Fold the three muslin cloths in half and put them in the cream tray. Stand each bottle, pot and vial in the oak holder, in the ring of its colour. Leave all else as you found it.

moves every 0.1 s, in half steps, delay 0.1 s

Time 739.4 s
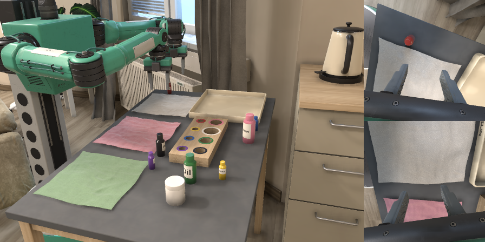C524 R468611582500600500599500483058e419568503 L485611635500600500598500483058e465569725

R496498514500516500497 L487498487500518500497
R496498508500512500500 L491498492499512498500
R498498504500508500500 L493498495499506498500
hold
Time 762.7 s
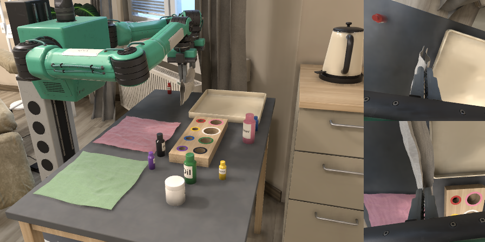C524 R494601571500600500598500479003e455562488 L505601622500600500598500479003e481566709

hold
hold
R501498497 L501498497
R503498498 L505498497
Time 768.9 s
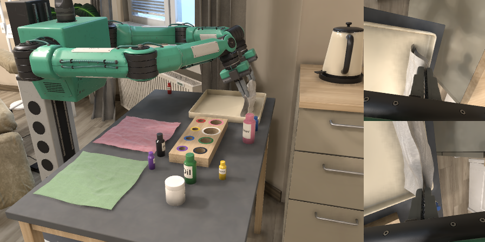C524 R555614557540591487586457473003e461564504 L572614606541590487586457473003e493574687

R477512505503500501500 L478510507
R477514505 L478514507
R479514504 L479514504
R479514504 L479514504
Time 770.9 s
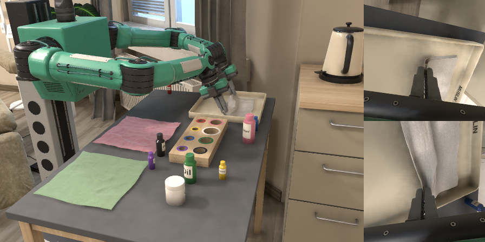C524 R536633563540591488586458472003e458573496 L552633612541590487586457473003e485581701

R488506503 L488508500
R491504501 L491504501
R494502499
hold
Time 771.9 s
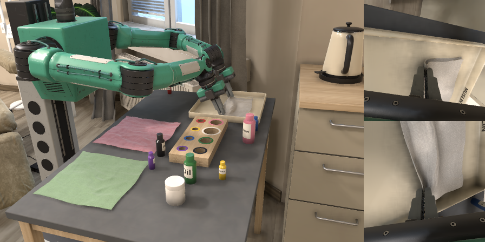C524 R534635564540591488586458472003e458575495 L550635613540590487586457473004e484582703

R497498499499500498507 L496498500500500500506
R494498499499500498508 L493498500
R493498500 L491498501502500499506
R493498500500500500508 L491498501502500499514
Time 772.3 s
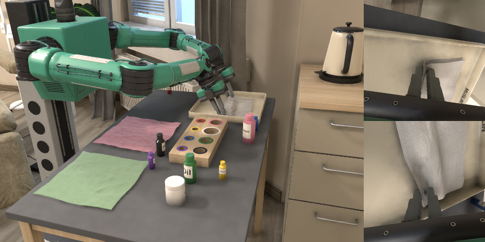C524 R533635564540591487586458472016e458575495 L549635613540591487586458473010e484582703

R491498501 L489496502
R487496501500500500506 L488496503500500500507
R483494504 L485494502
R482494505 L483494504e499490503
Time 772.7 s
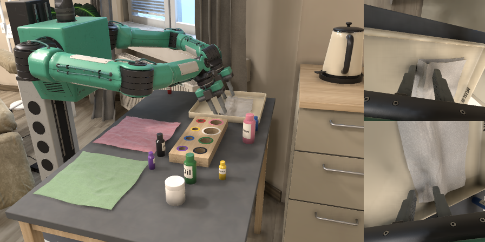C524 R532635564540591487586458472030e458574495 L547635614541590487586457473031e483582704

R477494505 L477494505501500502500e497490507
R473494506501500502505 L472492508501500502505
R471492507 L470490509501500502500
R472488508501500502503 L471488507501500502503
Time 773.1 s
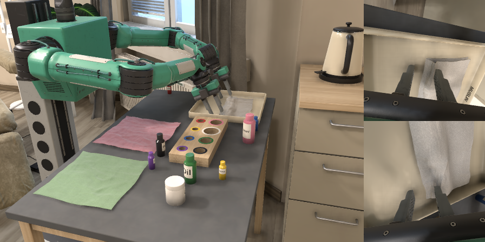C524 R527634565540591487586458473035e457574493 L543634615540591488587458472036e482580706

R473484506502500506500 L473484503502500506500
R475480502503500508504 L476480503503500508503
R476474503504500510500 L476474503503500508500
R476468503504500510503 L475468502504500510504
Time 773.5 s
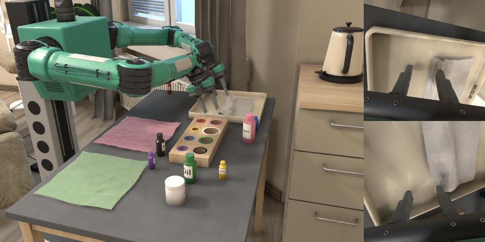C524 R522631567537592488588461472042e457573492 L538631617537592489588462472042e481579708

R477460501504500510500 L477458501504500510500
R478452500504500510503 L478452500504500510503
R479446497501502509500 L480446498504500510500
R482444497501502509500 L482444497504500510500
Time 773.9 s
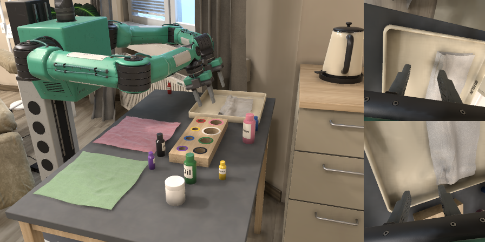C524 R517623567530595491590469471048e456569491 L533623617530595491590468471049e481576708

R486454497503500508500 L485454498503500508500
R491466496 L489466498
R493484497501500502500 L493482497
hold
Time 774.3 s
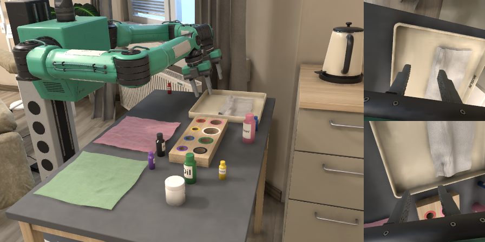C524 R515614567525596492592473471048e456564490 L530614617525596492592474471049e483572707

hold
hold
R493496497 L493498497501500502500
R487496494501500502500 L487496494
R477494491 L479494490501502502500
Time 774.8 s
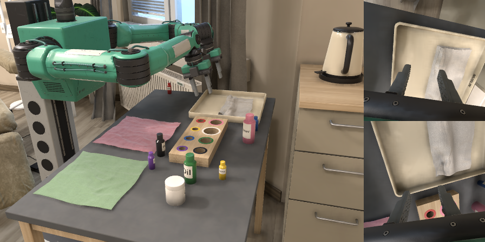C524 R514613567525596492592474471048e456564490 L530613617525597493592474471049e483572706

R469492489502500503503 L470492486500502504503
R457490485502500506500e489510476 L459490484
R448490478502502506500e486510471 L451488479502500506500
R438490473503502508500e482504461 L440486472503502508500
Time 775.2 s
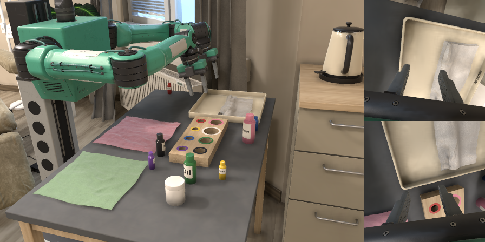C524 R508612565522597493593477470051e454564485 L524612614522597493592476470052e484572705

R429486467503502508500 L432486465503502508500
R421486462504502510500 L424488459504502510500
R418488457505502511503 L422488455505502511503e527494457
R419492452503502512500 L419490452505502511500e529490448
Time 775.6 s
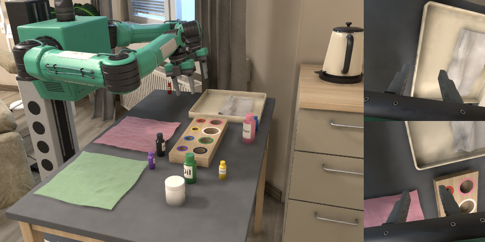C524 R494610558517598495593482468051e449565476 L511610607517598494593482468052e487571700

R422492448502502511500 L423492450504502510500
R423494447504502510500 L425494446502502511500
R426498443504502510500 L430498443501502509500
R429498441503502508500 L432498439502502506500
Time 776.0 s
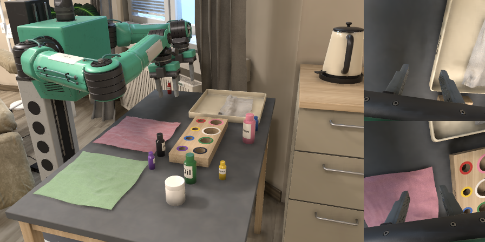C524 R478609548510599497594490467054e440566463 L495609597509600497594490467055e493570689

R431500440 L431500437503502505500
R431502437500500504500 L433500436502502506500
R433502436502502506500 L435500435e521500418
R434502433502502506500 L436502434500500504500e518496413
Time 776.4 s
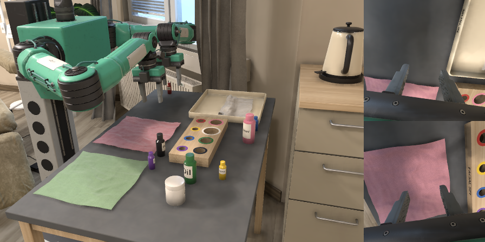C524 R463609535506600498594494466054e426567450 L481609583505600498594495465055e499570673

R435502432500502504500 L438504433502502503500
R442502435500500504500 L444504434502502503500
R448504441500500504500e414500458 L449506438500500504500
R457506447e423500468 L457506447500500504500
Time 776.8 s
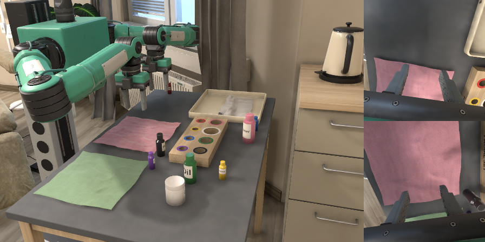C524 R450610520503600499594497465054e407568439 L468610569503600500593497464055e502570653

R464506454499502503500e430500476 L464506454
R472504463 L472504463499502503500
R477502472499500503500 L479502471
R484504482 L484504482
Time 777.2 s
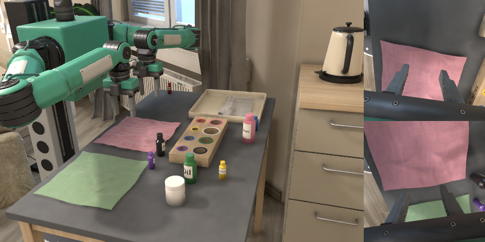C524 R442611510501600500593499464054e392568433 L460611558500600500593500464055e501570640

R492500491 L491500489
R496498498
R498498501 L498498501
hold
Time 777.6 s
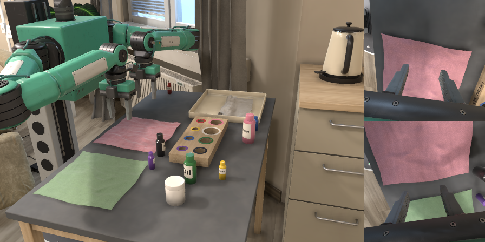C524 R440612507500600500594500465054e387568432 L458612555500600500593500464055e501571636

hold
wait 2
R500498504 L499500506
hold
hold
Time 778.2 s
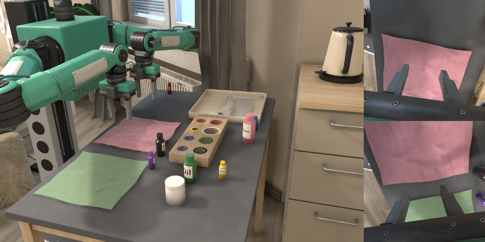C524 R440612507500600500593500465054e388568432 L458612555500600500593500464055e501571636

R498498504 L499498503
hold
hold
R499504503 L500504504
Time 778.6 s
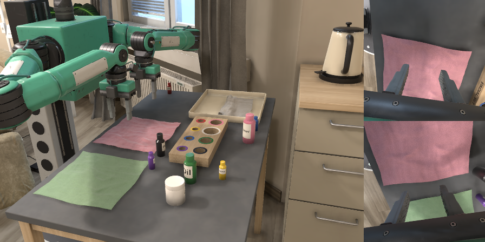C524 R440612507500600500594500465054e388568432 L458612555500600500593500464055e501571636

R499510503500502500500 L502510503
R499522503 L505522504
R497530502500502500500 L507532503500502500497
R497538502500502500500 L507540503
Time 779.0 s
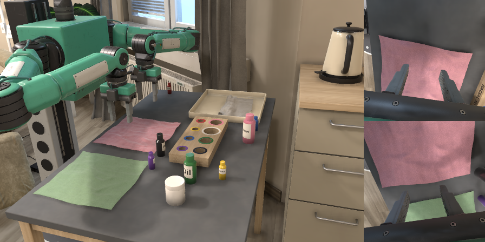C524 R440616507500600500593500464054e388570432 L459615555500600500593500464055e501572637

R497542502500504500497 L505544504500504500500
R497542502 L503544505
R498542504500504500500 L502544503
R498542504 L501544502
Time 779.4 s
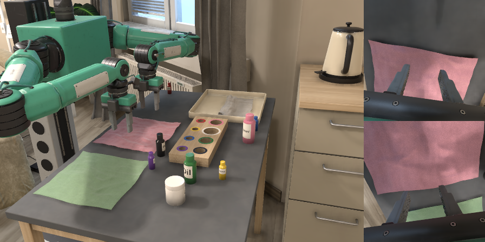C524 R440625507499600500592501462051e387574432 L461625556500600500592501462052e501578639

R499542503 L498544501
R498540501 L499542503
R498534501e496512498 L499536503
R499524503e502504499 L499526503
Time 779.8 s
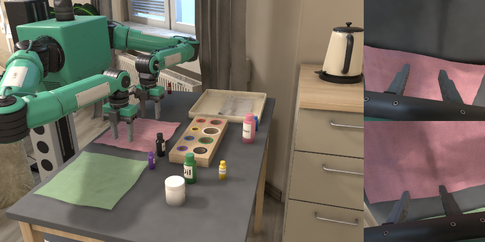C524 R440634507499600500592501461051e386578432 L461634556500600500592501462052e500583639

R499514503 L498516501
R499504503 L498506501
hold
hold
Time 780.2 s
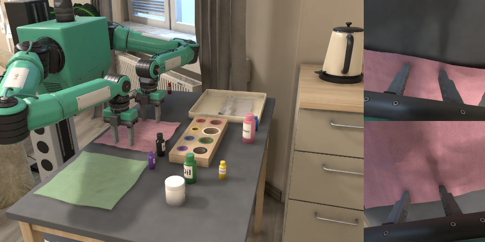C524 R440637507499600500592501461051e386578432 L461638556500600500592501462052e499586640

hold
R498502501 L499500503
L499504503
R499504503 L499504503
R499502503 L499504503
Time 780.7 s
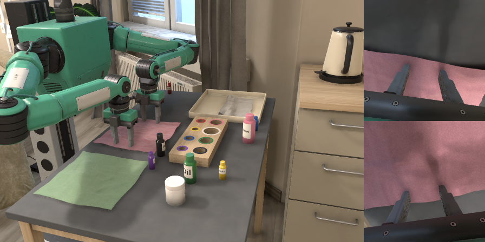C524 R440637507499600500592501461051e386579432 L461638556500600500592501462052e499586640

R499504503 L498504501
L498504501
R497504502 L498504501
R498504501 L499504503
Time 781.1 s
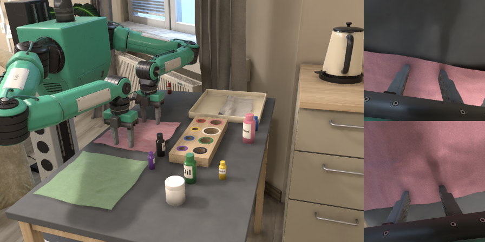C524 R440638507499600500592501461051e386579432 L461639556500600500592500462052e499587640

R499504503 L499504503500502500500
hold
hold
R498504501
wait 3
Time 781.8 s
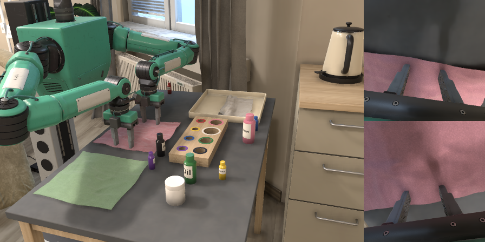C524 R440639507500600500592500461051e386579432 L461639556500600500592500461052e499587640

R499502503
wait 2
R498502501502500499495 L499504503500500500495
R498504501
R499504503500500500500
hold
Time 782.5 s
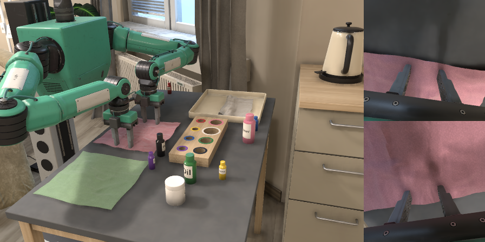C524 R440639507500600500592500461047e385579432 L461639556501600500592500461047e499587640

R499502503500500500494 L497504502499500503494
hold
hold
L497504502500500500497
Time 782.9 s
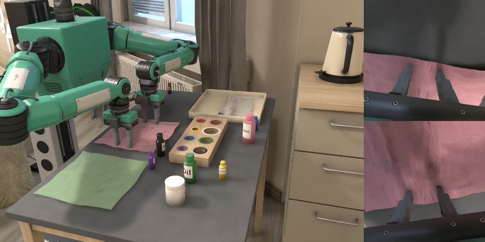C524 R440639507500600500592500461042e386579432 L461639556500600500592500461042e499587640

R498504501500500500494 L497504502500500500494
hold
R498502501500500500497 L498502504501500502497
hold
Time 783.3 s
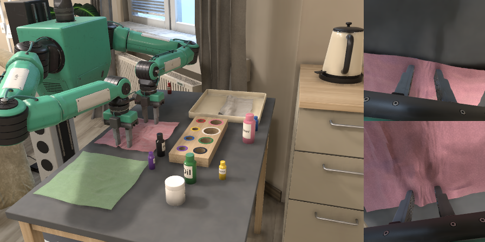C524 R440639507500600500592500461034e386579432 L461639556500600500592500461034e499587640

R499504503500500500496 L499504503500500500496
hold
hold
hold
R498502501500500500493 L497504502499500503494
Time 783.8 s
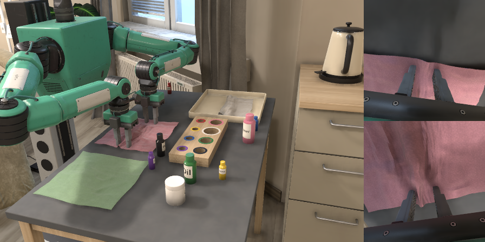C524 R440639507500600500592500461031e386579432 L461639556501600500592499461031e499587640

hold
hold
R498504501
R498504501500500500494 L498504504500500500494
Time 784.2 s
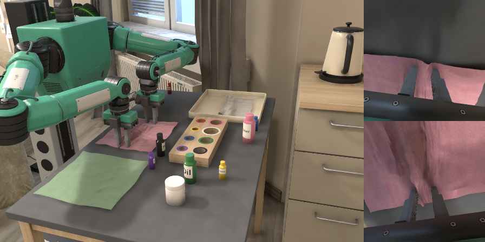C524 R440639507500600500592500461025e386579432 L461639556500600500592500461025e499587640

hold
hold
hold
R498502501500500500494 L498504504501500502493
hold
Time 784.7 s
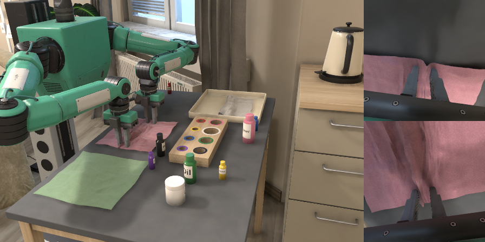C524 R440639507500600500592500461019e386579432 L461639556500600499592499461020e499587640

R499504503
hold
R499504503500500500494 L498504504500500500494
R499502503
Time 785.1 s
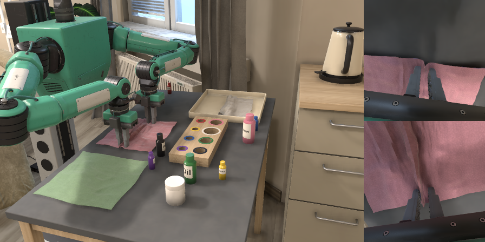C524 R440639507500600500592500461010e386579432 L461639555500600500592500461007e499587640

hold
R500504500
R500504500500500500495
R500504500500500500495
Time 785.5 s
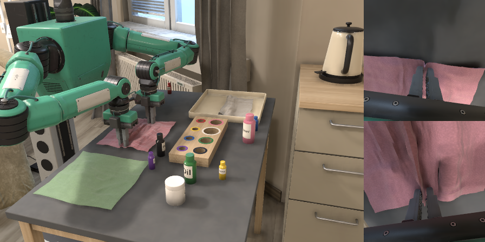C524 R440639507500600500592500461005e386580432 L461639556500600499592499461007e499587640

hold
R498502501
hold
R498504501
hold
hold
hold
hold
hold
hold
hold
hold
hold
hold
hold
hold
hold
hold
hold
hold
hold
hold
hold
hold
hold
hold
hold
R498502501
hold
R498504501
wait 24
R498502501
R498500501 L498502504
R498496501 L498498504
R498492501 L498494504501500502495
R498486501 L498488504
R498482501 L498482504
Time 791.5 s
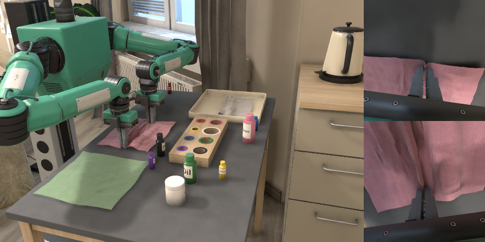C524 R440638507500600501592500461003e386579432 L461639556500600500592500461002e499587640

R498478501 L498478501
R498474501 L498476501
R498472501 L499472503
R499470503 L499470503
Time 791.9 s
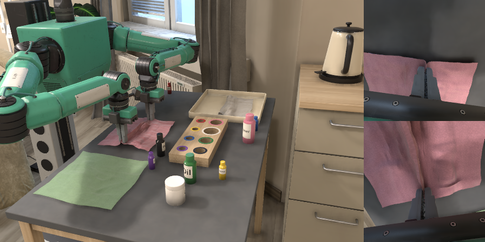C524 R440634507500600500592500461003e386578432 L461635556499600500592500461002e500585640

R499466503 L499466503
R501462502 L498462501
R498460501 L498460501
R498458501 L498458501
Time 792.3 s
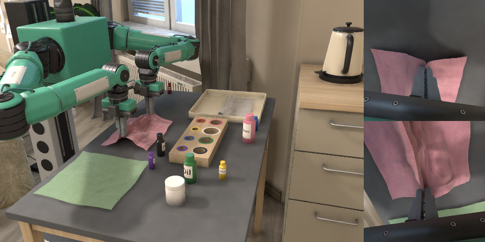C524 R440627507500600501592500461003e386575432 L461628556499600500592500461002e500581639

R499458503 L499458503
R499458503 L499458503502500499500
R499458503 L499458503
R498458501 L498458501
